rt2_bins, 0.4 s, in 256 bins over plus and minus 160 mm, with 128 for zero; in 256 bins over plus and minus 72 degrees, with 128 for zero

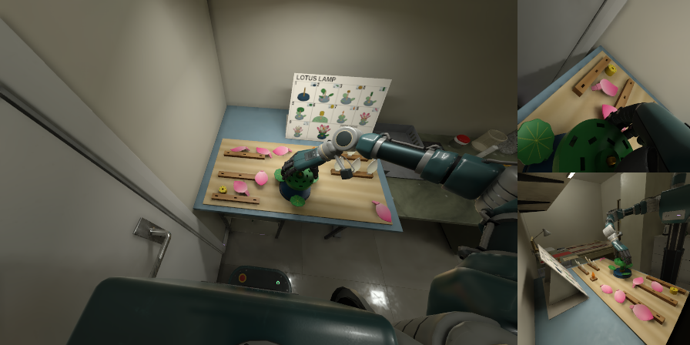R 475 -112 116, 2 0 -100, -9 100 0, 96, tips 15 -14 122, 21 107 123, 5 107 125, -12 103 122, -28 99 105. Base. Head 7 58. Camera 122 4 684, 53 6 -85, 11 -99 0

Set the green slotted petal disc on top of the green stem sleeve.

0 128 128 125 128 128 128 9 129 115 126 129 135 127 128 133 128 128 130 128 128 127 129 128 128 128 128 128
